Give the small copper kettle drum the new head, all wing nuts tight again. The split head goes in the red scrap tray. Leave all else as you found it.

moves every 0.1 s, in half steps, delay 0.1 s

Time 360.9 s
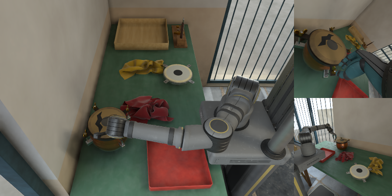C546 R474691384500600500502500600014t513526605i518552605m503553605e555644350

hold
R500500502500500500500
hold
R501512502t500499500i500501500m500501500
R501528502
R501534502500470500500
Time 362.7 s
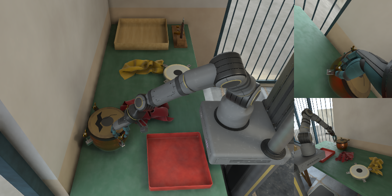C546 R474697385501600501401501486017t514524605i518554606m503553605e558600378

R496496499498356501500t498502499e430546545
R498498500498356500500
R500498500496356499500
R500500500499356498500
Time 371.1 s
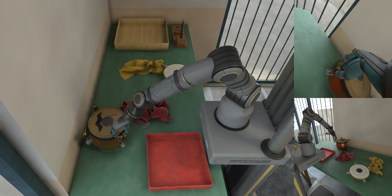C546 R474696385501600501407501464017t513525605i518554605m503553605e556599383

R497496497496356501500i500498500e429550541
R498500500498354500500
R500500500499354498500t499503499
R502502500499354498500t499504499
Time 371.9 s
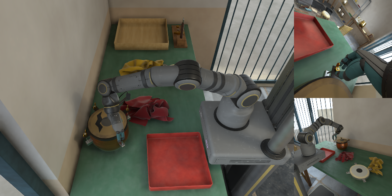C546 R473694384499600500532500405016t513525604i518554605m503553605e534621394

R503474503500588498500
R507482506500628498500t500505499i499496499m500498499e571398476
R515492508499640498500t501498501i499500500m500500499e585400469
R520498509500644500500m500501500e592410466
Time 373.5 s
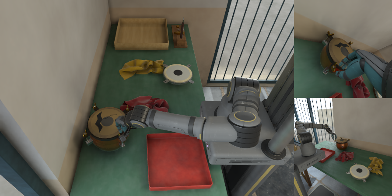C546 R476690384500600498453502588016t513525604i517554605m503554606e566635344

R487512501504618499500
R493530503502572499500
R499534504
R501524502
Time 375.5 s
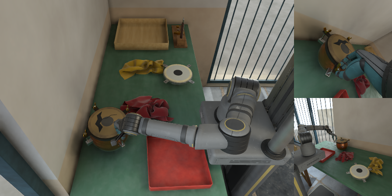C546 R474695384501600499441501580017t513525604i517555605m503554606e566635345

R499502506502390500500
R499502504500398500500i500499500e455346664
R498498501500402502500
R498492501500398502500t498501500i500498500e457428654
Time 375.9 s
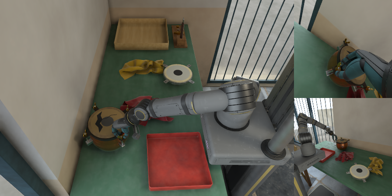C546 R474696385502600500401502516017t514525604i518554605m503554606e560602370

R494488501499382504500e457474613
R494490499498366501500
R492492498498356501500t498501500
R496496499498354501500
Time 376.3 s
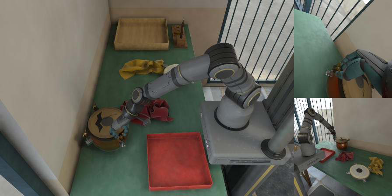C546 R473695384501600501415501447017t513524605i518553606m503554606e552601387

R498498500496354499500
R500498500496354499500t498503499e423586531
R500498500499356498500i500500499
R502496500498374500500t498504499i500501500
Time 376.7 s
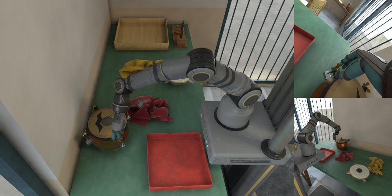C546 R473695384500600500488500401017t513524605i518553606m503554606e539614392

R502486500499418498500
R501476502498482500500t497503499
R500472502500554500500
R503476503500606500500e558408479
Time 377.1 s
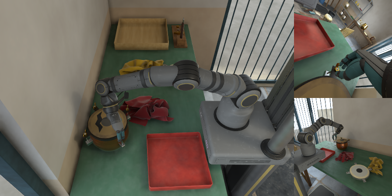C546 R473693384500600500531500405017t513525605i518554606m503554606e534621395

R509484504500634500500t501500500e579396469
R517492506500642500500t502499501e590402468
R520496509500644500500t502498501e595414471
R520500509500644500500e591430472
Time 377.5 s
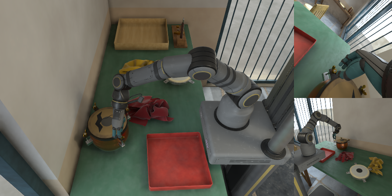C546 R474690384500600500451500413015t512526604i518554606m503554606e551601389

R519500508500644498500e582450466
R515502506500638498500e568474446
R509504504502624499500e553506408
R504504501502608500500e546550357
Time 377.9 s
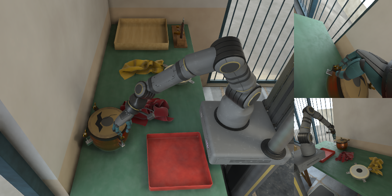C546 R478690386502600499402501481016t513525605i518554606m503554606e563595380

R498500500504602501500
R493494496503606503500
R491490496506612501500
R487492495504622501500
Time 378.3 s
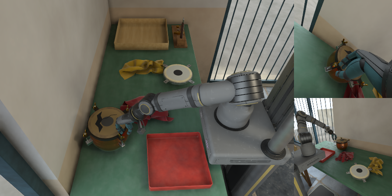C546 R478691386501600498407502537016t513525605i518554606m503554606e569609357

R486498497504632499500
R484502496502642499500
R484504498502640499500
R490518500502602499500e416554544
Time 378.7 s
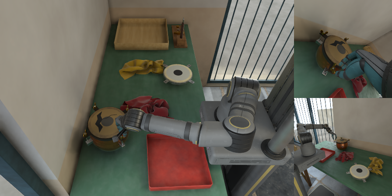C546 R475690384500600499471501596016t512525605i518554606m503554606e560640347

R495532503502548500500e458540523
R500532502500470500500
R500518502498410500500
R499504504498370500500
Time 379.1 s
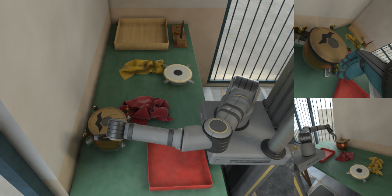C546 R474694384500600500498500600016t512525605i518554606m503554606e556644349

R499498506500358500500e569398486
R499498506501364502500
R499500506501376502500i500499500
R499502504500390502500i500499499
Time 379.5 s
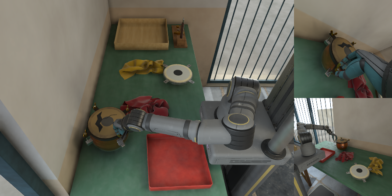C546 R474695384501600499426501568017t513524605i518554606m503554606e567629346

R499502504500396500500t499501499i500498499
R498498501500400500500e453382680
R496490501500396502500
R494488499500382502500
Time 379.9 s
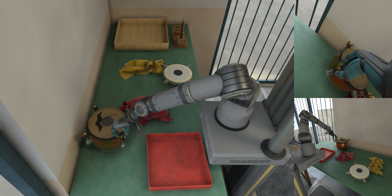C546 R474696385502600500400502502017t514524604i518554605m503554606e559599378

R494490499497366503500t498502500e447510576
R494494499498358501500
R496498499496354499500
R498500500498354500500t498503499i500499500
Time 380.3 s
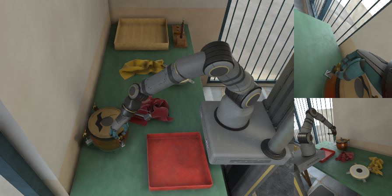C546 R473695384500600501422501438018t513524605i518553605m503554606e552600387

R500500500499354498500
R502500500499356498500t498504499i500501501e424600525
R502500500499374496500
R503502503499418496500t497504499i500501500
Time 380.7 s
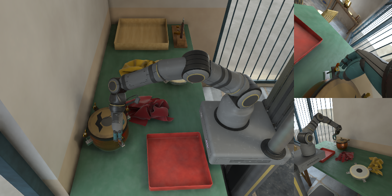C546 R473695384499600500509501400017t513524605i518553605m503554606e536618394

hold
hold
R502500500
hold
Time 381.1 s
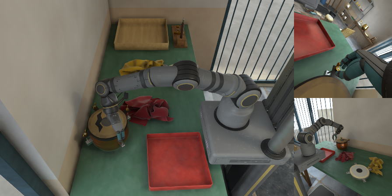C546 R473695384500600500534500406016t512526604i518554605m503554606e534622395

R500500500500500500500
hold
Ri500499500
R502496500
R502486500t499501499
R500478500500518500500t499501500
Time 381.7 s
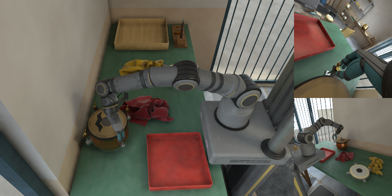C546 R473695384500600500534500406015t512526604i518554605m503554606e534622395

R498472500500562500500
R501476502500608500500e560408481
R511484505500634500500t501499500e580396474
R519494508500642500500e591402470
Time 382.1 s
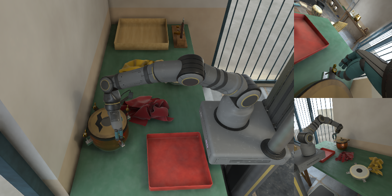C546 R473691384500600500493500400014t511527604i518553605m503554606e543609392

R520498509500644500500e593414473
R520500509500644500500e591430472
R517500508500644498500e582448466
R515502506502636499500e568474446
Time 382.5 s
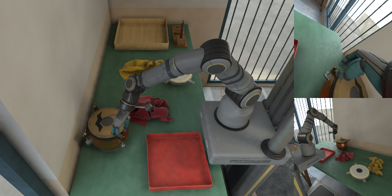C546 R476690385500600500425500434016t512525604i518553605m503554606e555598389

R509504504502622499500e553506408
R503504503502608500500e545550352
R498500501502604500500
R492492498503606503500
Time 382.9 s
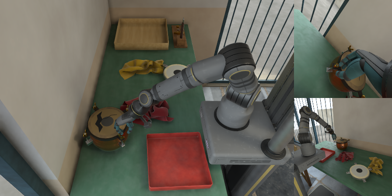C546 R478691386502600498401502514016t512525604i518553605m503554606e567601366

R491490494505612503500
R489494493506622501500
R487498495504632499500
R484502496502642499500
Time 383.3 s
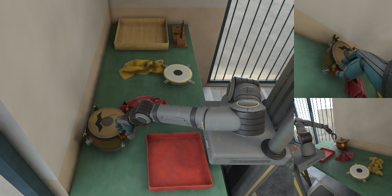C546 R477690385500600498433501574016t512525604i518553605m503554606e569632344

R484504498502640499500e398586540
R489518502502602499500
R495534503502548499500
R499532504500472500500
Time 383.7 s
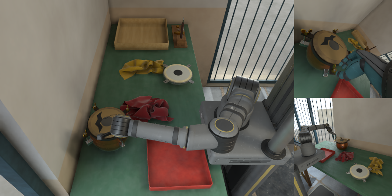C546 R474691384500600500497500600016t512525604i518553605m503554606e556642349

R500518502498410500500
R499502504498370500500e581440462
R499498504500358500500
R499498506501364502500
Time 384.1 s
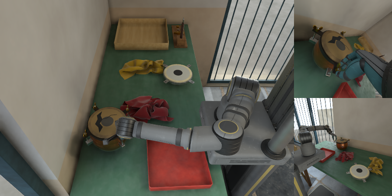C546 R474695384501600498452502588016t513525604i518554605m503554606e566635345

R499500506501376502500
R499502504502388500500
R499502504502396500500e454344670
R498498501500400500500
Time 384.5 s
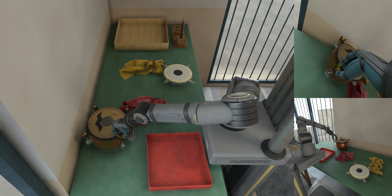C546 R474696385501600500405501531017t513525604i518554605m503554606e563606363

R496492501500396502500
R494490501500382502500t499500501e457474619
R494490499497366503500e449512576
R495494497498358501500
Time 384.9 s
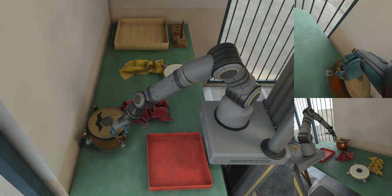C546 R473695385501600501406501466018t513524605i518554605m503554606e555598386

R496498499498354500500t499502500
R498500500499354498500t499503499
R501502502499354498500t498504499
R501502502499356498500t498505498e422602525
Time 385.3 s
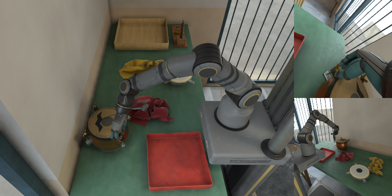C546 R473694383499600501466500406019t514522606i518553605m503554606e542609393

R503500503499374498500t497505498
R504490501501418496500
R503480503501482496500
R501474502501554496500t497503499
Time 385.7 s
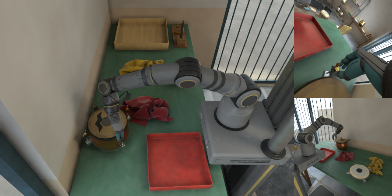C546 R473693383499600500532500405016t514525604i518553605m503554606e535620395

R505478505500606498500t497503499
R511488507500634498500t500499500e580396476
R519494508500642500500t501498501e589402470
R521500507500644500500t502498501e594416469
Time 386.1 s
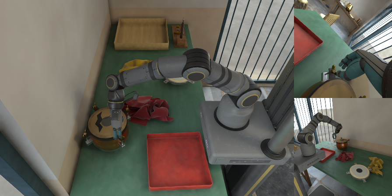C546 R473690384500600500482500402014t511527603i518553605m503554606e543608394

R520500509500642500500e589432472
R519502508500636498500e577452469
R515502508500628498500e562472455
R509504504502616499500e549500421
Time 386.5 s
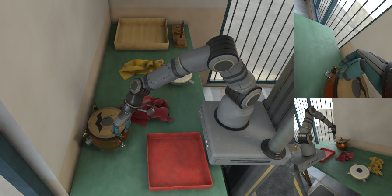C546 R477690385501600499409500459016t513525604i518553605m503554606e561594386

R503504503502606500500e544538367
R500502500502602500500
R494496499504604501500
R493490496504610501500
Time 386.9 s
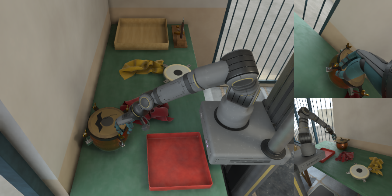C546 R478691386502600498403502525016t513525604i518553605m503554606e568606360

R489490495506618501500
R487496495504630501500
R484500496504640499500
R484502498502644499500
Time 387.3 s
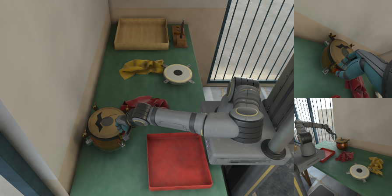C546 R477690384500600498436502577016t513525604i518553605m503554606e569629345

R487512501504614499500e407564544
R493530503502566499500e441542533
R500534502e476528513
R500524502
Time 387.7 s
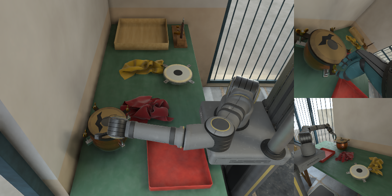C546 R474693384500600500503500600016t513525604i518553605m503554606e554644350

R500508502
hold
hold
R500498502500492500500
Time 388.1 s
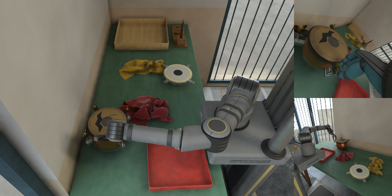C546 R474695384500600500504500600016t513525604i518553605m503554606e554645350

R499498504500452502500
R497500503500404502500
R499498504500370502500e583434462
R499498504500360500500
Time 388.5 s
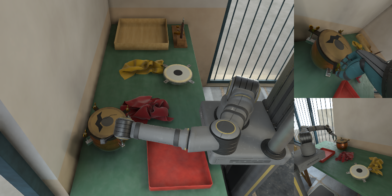C546 R474695384500600499469501595016t513525604i518553605m503554606e559642347

R499498506502368500500
R499502506502378500500
R501504504501388502500e470328635
R499502504500396502500t499500500
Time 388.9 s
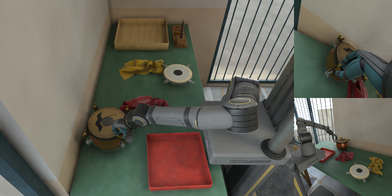C546 R474695385501600499411501545017t514525605i518554605m503554606e566620350

R497496503500402502500
R494488501500396502500t498500500e457434665
R494486499500380502500
R492490498498364501500
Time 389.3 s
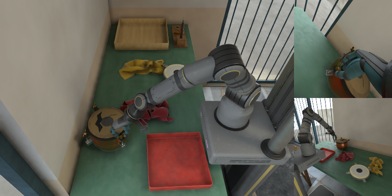C546 R474695385501600501403501474017t513524605i518554605m503554606e557597385

R494494499498356501500
R496498499498354500500t499502500
R498500500498354500500t498503499
R500502502499356498500e420590526
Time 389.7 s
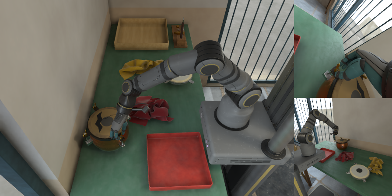C546 R473694384499600501458500409019t514522605i518553605m503554606e545605393

R501502502499356498500t498505498
R504498501499378496500
R504486501501424496500t497504499
R501478502501490496500
